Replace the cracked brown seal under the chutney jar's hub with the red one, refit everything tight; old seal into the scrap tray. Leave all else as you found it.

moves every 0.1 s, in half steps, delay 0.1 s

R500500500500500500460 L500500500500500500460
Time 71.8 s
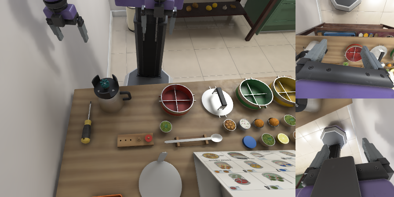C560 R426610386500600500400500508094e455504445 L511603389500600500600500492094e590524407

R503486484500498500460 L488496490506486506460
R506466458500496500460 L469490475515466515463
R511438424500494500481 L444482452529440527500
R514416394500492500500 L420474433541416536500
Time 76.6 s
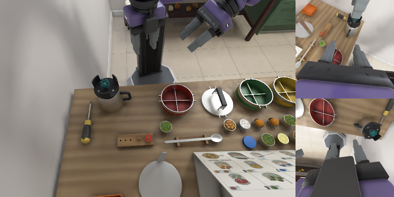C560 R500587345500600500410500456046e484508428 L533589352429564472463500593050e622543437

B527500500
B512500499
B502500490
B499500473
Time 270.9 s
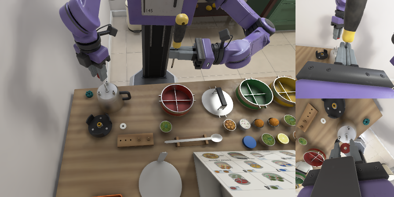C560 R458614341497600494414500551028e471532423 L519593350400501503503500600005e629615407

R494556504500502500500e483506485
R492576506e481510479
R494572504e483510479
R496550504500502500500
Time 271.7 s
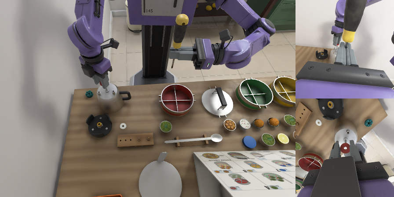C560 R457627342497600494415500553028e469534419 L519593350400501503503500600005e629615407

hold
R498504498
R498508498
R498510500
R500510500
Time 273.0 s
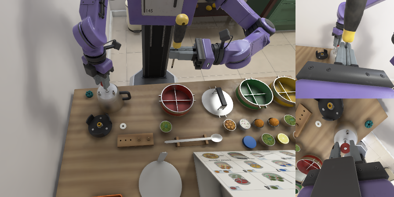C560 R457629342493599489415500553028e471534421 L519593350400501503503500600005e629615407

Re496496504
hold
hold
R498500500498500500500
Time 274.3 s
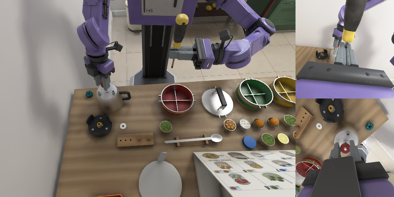C560 R457631342491598485415500553028e471533421 L519593350400501503503500600005e629615407

R502510502477500515500e521490525
R500510502471500517500e527490529
R500522502471498517500e529496519
R500536502478498513500e524504505
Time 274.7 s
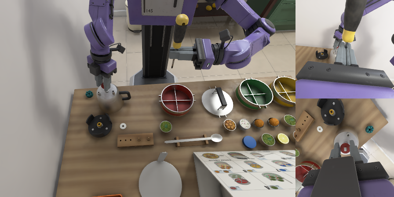C560 R457633342484596475415500553028e474532424 L519593350400501503503500600005e629615407

R502546502486498507500e510510490
R502546500e505512482
R500532500e501510484
R500516500e500506490
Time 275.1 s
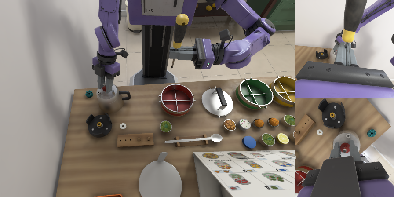C560 R457639342479592466415500552028e477533424 L519593350400501503503500600005e629615407

Re500502496
hold
hold
hold
R500500500500500500504
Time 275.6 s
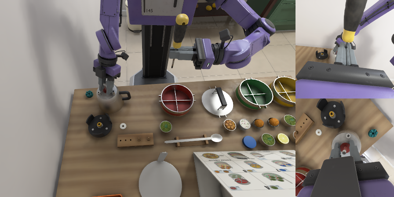C560 R457641342479591465415500552028e477534423 L519593350400501503503500600005e629615407

hold
hold
hold
R500484500
R500458500
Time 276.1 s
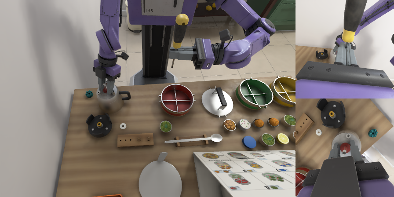C560 R457641342479591465415500552032e477534423 L519593350400501503503500600005e629615407

R500426500
R500400500500498500500
R498408488504486500500
R497440466512468500500
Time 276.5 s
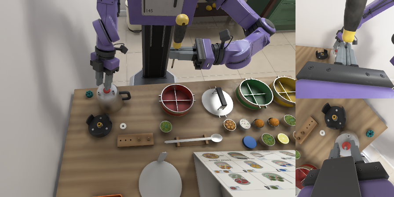C560 R457629342479591465414500551032e476531428 L519593350400501503503500600005e629615407

R494492440522444501500
R491538414530424501500
R490570400536410501500
R486586393538402501500
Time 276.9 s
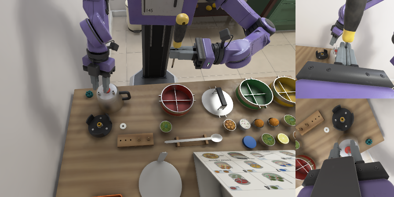C560 R457627333489595472403495523032e464531423 L519593350400501503503500600005e629615407

R486590393538400501500
R484588397536402501500
R483578409532414501500
R485564427526430501500
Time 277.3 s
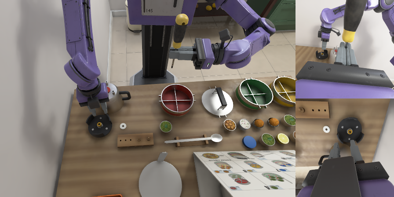C560 R455641316499600490405496468032e449551401 L519593350400501503503500600005e629615407

R490546452516450501500
R497526474508472500500
R500510490
hold
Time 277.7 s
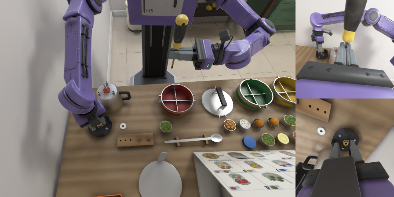C560 R453649308500600500417500444032e449574390 L519593349400501503503500600005e629615407

hold
hold
R487512518
R477526533
R475550535
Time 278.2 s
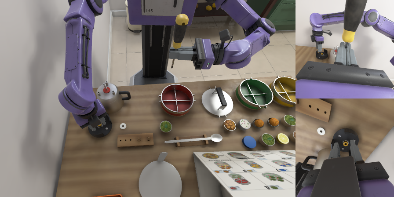C560 R453649308500600500418500443032e449575390 L519593350400501503503500600005e629615407

R483568523
R494574512
R498570504
R500546500
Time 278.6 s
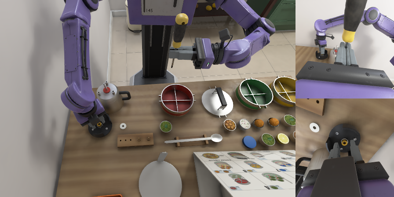C560 R450658312500600500418500443032e446573391 L519593350400501503503500600005e629615407

hold
hold
hold
hold
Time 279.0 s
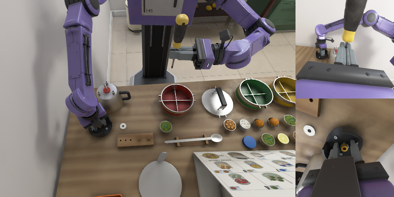C560 R450664312500600500418500443032e446576390 L519593350400501503503500600005e629615407

hold
R500500500
R500502500
hold
R500504500
R500504500
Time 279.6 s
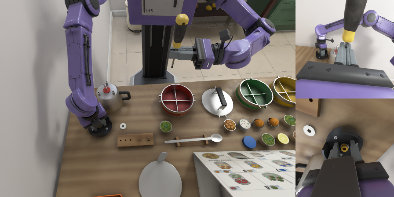C560 R450664312500600500418500443032e446576390 L519593350400501503503500600005e629615407

R500504502
R500504502
hold
R500506500
R500500500
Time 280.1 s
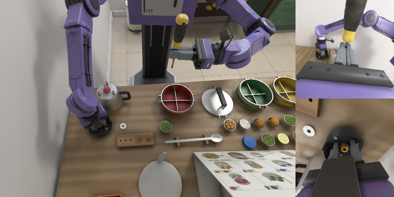C560 R450665312500600500418500443032e446577390 L519593350400501503503500600005e629615407

hold
hold
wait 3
R500500500500500500487
hold
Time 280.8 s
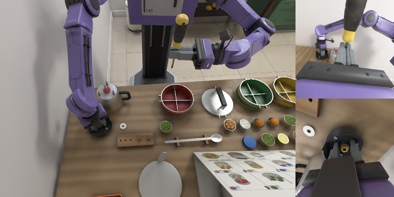C560 R450665312500600500418500443032e446577390 L519593350400501503503500600005e629615407

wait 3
R500496500
R500492500
R500474500
R500454502
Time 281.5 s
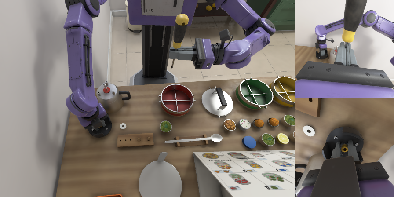C560 R450664312500600500418500443021e446577390 L519593350400501503503500600005e629615407

R498426502
R496404506
R490382512
R483370517
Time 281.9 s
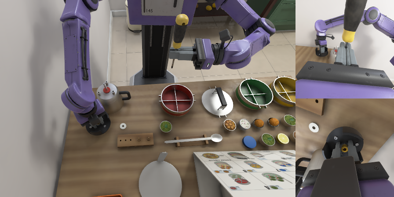C560 R449655312500600500418500443021e445571391 L519593350400501503503500600005e629615407

R475368525
R469374529
R469392531
R471414529
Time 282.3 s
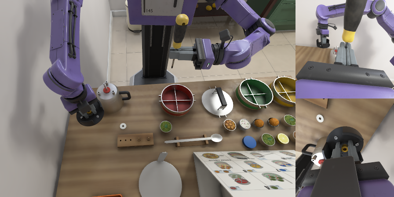C560 R446635316500600500418499443021e443559397 L519593350400501503503500600005e629615407

R479442521
R486464513
R492482508
hold
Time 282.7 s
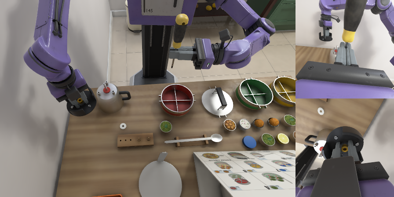C560 R442623319500600500418500443021e440553402 L519593350400501503503500600005e629615407

hold
hold
R502498502500500500490
R504498506500500500490
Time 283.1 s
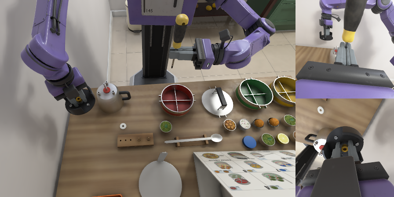C560 R442622320500600500418500443021e440552402 L519593350400501503503500600005e629615407

R511498516500500500490
R519500529
R528498543
R536498555500498500500
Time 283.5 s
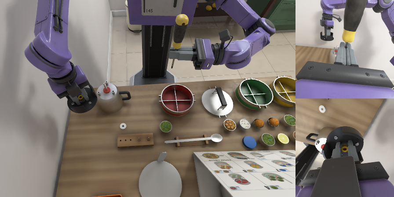C560 R443622322500600500418500443020e440550404 L519593350400501503503500600005e629615407

R544498568
R549498574
R549500576
R547502572
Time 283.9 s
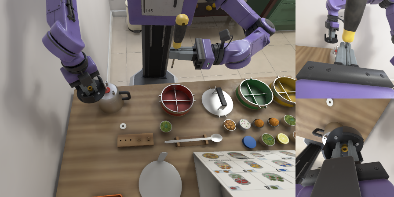C560 R450622333500600499418499443020e440542411 L519593350400501503503500600005e629615407

R540506561502498498500e497472536
R530510547
R521510533
R511508518
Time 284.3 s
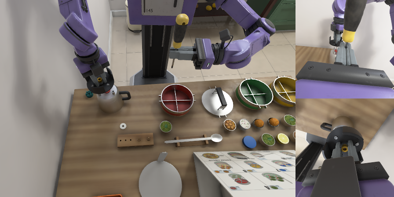C560 R457623342500600500418500442020e440537418 L519593350400501503503500600005e629615407

hold
hold
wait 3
R502500500
R502502502
